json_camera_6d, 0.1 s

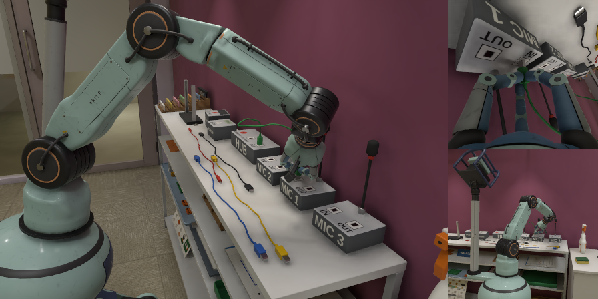R 200 48 846, 9 48 87, -50 -74 46, 10, tips 0 -8 141, 9 6 143, -19 4 145. Base. Camera 424, 0 -94 -35
{"arm": {"position": [0.200, 0.048, 0.846], "rotation": [-0.863, 0.473, -0.177, -0.498, -0.737, 0.457], "gripper": 0.010, "thumb": [0.000, -0.008, 0.141], "index": [0.009, 0.006, 0.143], "middle": [-0.019, 0.004, 0.145]}, "base": [0.000, 0.000, 0.000]}

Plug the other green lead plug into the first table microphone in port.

{"arm": {"position": [0.199, 0.052, 0.848], "rotation": [-0.865, 0.468, -0.183, -0.496, -0.737, 0.459], "gripper": 0.001, "thumb": [0.000, -0.009, 0.142], "index": [0.001, 0.000, 0.138], "middle": [-0.001, 0.001, 0.138]}, "base": [0.000, 0.000, 0.000]}
